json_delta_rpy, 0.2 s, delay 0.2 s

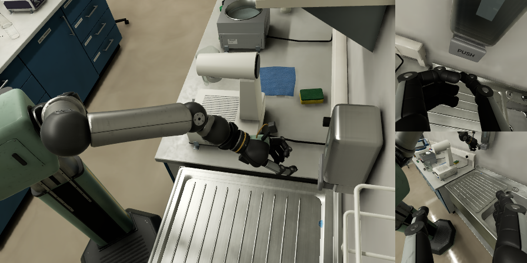R 513 -80 1356, -20 87 -45, 98 21 -2, 126, tips 0 -75 145, 23 74 147, 0 74 147, -23 74 147. L 542 719 1238, 55 61 -57, 81 -54 21, 0, tips 0 3 146, 23 -11 108, 0 -12 109, -23 -11 108. Camera 894 410 1997, -62 16 -77, 45 87 -18

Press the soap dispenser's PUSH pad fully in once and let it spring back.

{"right": {"position": {"x": 0.2, "y": 0.7, "z": -0.3}}, "left": {"position": {"x": -13.4, "y": -14.1, "z": 6.2}}}
